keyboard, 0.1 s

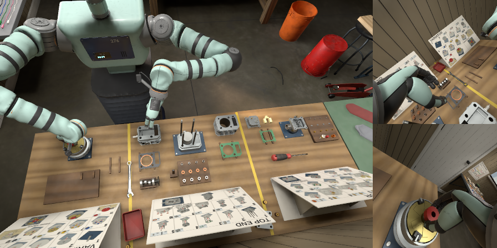R -492 864 323, -1 100 0, -94 0 33, 29, tips 12 19 104, 18 60 105, 4 60 105. L -118 686 355, -26 96 1, 3 0 100, 30, tips 13 -18 105, 18 -61 105, 4 -60 105. Base. Camera 965, 4 89 44, 100 -5 0

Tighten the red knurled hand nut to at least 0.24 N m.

R> e11 x15
